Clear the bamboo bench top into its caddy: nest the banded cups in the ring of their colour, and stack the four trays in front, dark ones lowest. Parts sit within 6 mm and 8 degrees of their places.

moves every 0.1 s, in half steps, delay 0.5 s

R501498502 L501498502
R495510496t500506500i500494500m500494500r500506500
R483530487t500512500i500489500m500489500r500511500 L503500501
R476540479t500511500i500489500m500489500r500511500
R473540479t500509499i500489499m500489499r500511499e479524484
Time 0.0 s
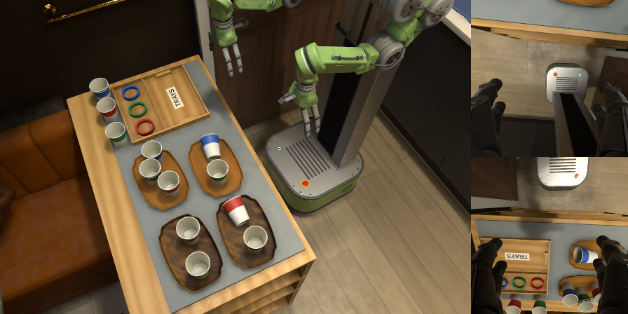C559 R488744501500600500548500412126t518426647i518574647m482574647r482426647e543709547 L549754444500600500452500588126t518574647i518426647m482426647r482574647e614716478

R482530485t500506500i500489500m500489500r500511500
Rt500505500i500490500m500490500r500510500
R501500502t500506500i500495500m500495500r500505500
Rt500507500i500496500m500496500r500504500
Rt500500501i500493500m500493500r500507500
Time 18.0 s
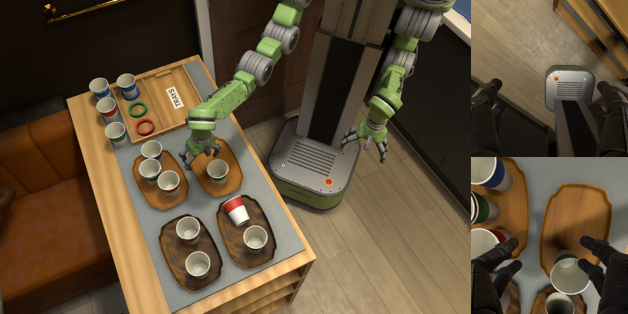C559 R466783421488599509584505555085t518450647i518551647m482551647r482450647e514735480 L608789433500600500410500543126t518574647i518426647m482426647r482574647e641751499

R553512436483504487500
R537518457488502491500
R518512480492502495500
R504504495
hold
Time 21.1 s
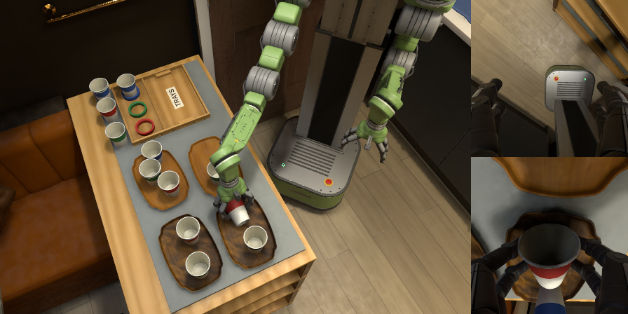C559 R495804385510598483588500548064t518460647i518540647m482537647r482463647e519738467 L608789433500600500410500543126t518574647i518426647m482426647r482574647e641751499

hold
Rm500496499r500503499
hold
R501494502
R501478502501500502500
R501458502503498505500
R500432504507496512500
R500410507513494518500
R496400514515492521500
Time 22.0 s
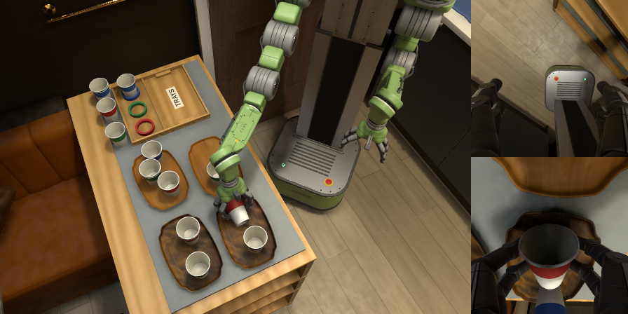C559 R495804385510598483588500548062t518461647i518539647m482535646r482464646e519738467 L608789433500600500410500543126t518574647i518426647m482426647r482574647e641751499

R490398522518490522500
R476408538519490524500
R464424554519490524500
R453458570519492521500
R444484582519492521500
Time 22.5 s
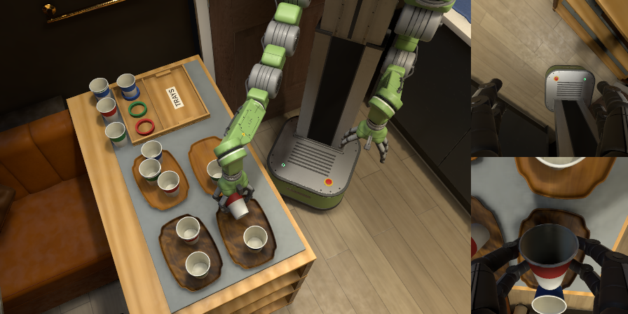C559 R494788385500599489586506551062t518461647i518538647m482535646r482465646e521734465 L608789433500600500410500543126t518574647i518426647m482426647r482574647e641751499

R440506587520492523500
R439514585522492522500m500498500
R438516583522492522500
R437516582522492522500
R435518583522492522500
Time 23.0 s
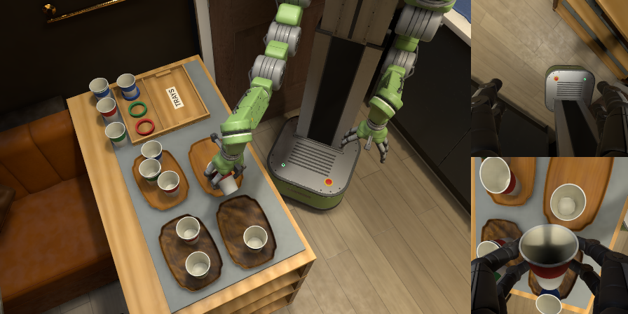C559 R484769399480598503579514560061t518461647i518538647m482534646r482465646e523725466 L609789433500600500410500543126t518574647i518426647m482426647r482574647e641751499

R434518581522492522500
R431518580522492522500e495526535
R430516579524492521500e495524535
R430516574521494520500e493528532
R430518574521494520500e492530530
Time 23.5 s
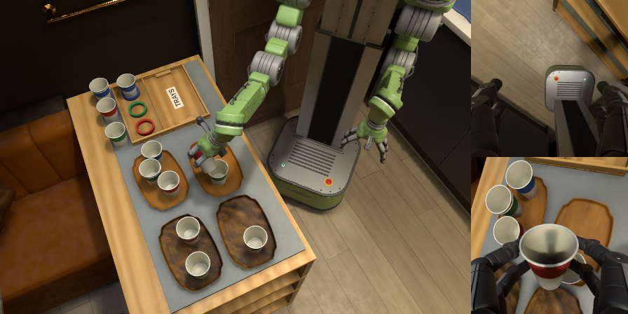C559 R467772421460590518571518569061t518461647i518538647m482535646r482465646e523732477 L608789433500600500410500543126t518574647i518426647m482426647r482574647e641751499

R429516572523494519500
R427514569523494519500
R424516568523494519500
R424518568523494519500
R423518566523494519500
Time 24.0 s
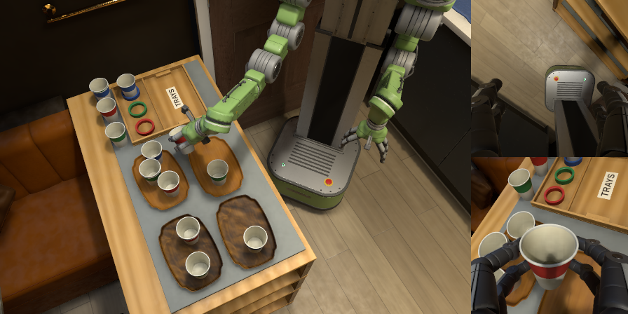C559 R447777442443576531562516577061t518461647i518538647m482534646r482465646e522740488 L608789433500600500410500543126t518574647i518426647m482426647r482574647e641751499

R421516563523494519500
R422518560521496520500
R427524557521496520500
R443528545519496517500
R462530530513498511500
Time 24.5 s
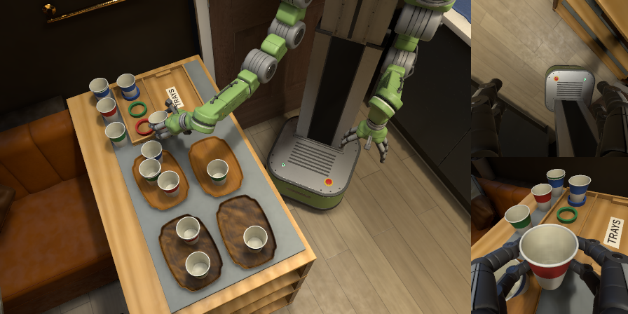C559 R426781461430557542556508583061t518461647i518538647m482534646r482465646e518747495 L608789433500600500410500543126t518574647i518426647m482426647r482574647e641751499

R482518513506498506500
R496504505502498503500
hold
hold
hold
